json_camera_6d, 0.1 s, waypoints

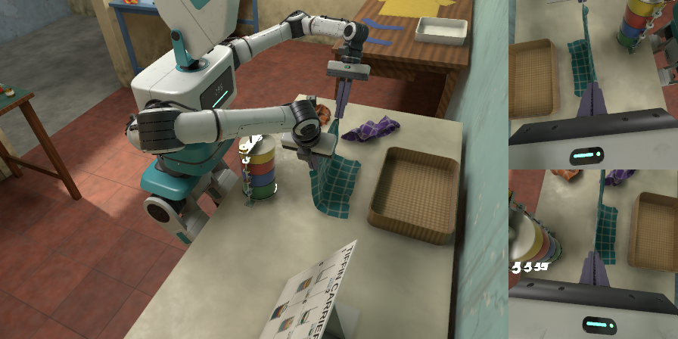R 170 -15 1002, 25 38 89, 91 23 -35, 2. L 284 -184 1179, -14 96 25, -91 -23 36, 2. Base. Camera 855, -6 -75 -66
{"right": {"position": [0.170, -0.015, 1.002], "rotation": [0.343, -0.895, 0.287, 0.906, 0.234, -0.354], "gripper": 0.002}, "left": {"position": [0.284, -0.184, 1.179], "rotation": [-0.399, 0.173, -0.901, -0.906, -0.229, 0.357], "gripper": 0.002}, "base": [0.000, 0.000, 0.000]}

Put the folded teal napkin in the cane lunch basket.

{"right": {"position": [0.148, 0.000, 1.030], "rotation": [0.343, -0.896, 0.282, 0.906, 0.236, -0.351], "gripper": 0.000}, "left": {"position": [0.261, -0.169, 1.207], "rotation": [-0.405, 0.171, -0.898, -0.902, -0.233, 0.363], "gripper": 0.000}, "base": [0.000, 0.000, 0.000]}
